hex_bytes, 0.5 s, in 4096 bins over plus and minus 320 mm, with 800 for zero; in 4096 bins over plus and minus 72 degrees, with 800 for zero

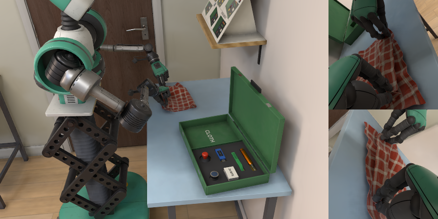R -56 829 1329, 34 94 6, 23 -14 96, 0, tips 14 42 124, 24 50 125, 6 52 126, -10 43 56, -22 42 51. L -69 816 1505, 20 98 -4, -34 11 93, 0, tips 15 -39 125, 23 -53 126, 7 -53 126, -10 -43 56, -22 -42 51. Base. Camera 855, -4 54 84, 100 7 0

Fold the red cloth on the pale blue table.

7F880180A7FF8117DDFFF80080080080080080080080080080080080080080080082E8028107F280F7E1FFF800800800800800800800800800800800800800800800800800800
